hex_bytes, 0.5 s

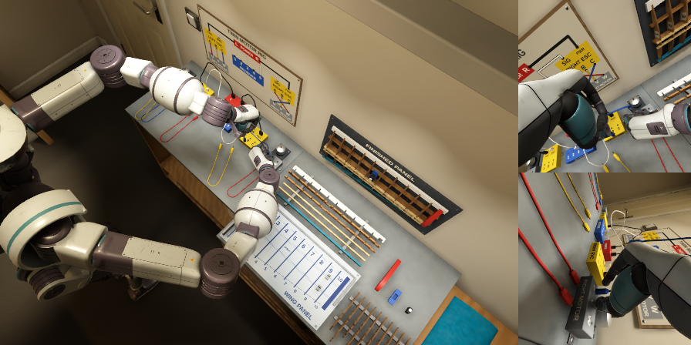R 27 1382 760, 41 65 63, -70 -21 68, 14, tips 21 34 153, 23 83 155, 9 54 89. L -50 1178 747, 0 100 0, -70 0 -72, 0, tips 24 -50 134, 28 -65 135, 9 -56 79. Base. Camera 1421, -1 90 43, 100 1 0

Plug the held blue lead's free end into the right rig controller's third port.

8328E645A79078E839E348008008008017F3800800801810800800800800800800FFF800800800800800800800800800800800800
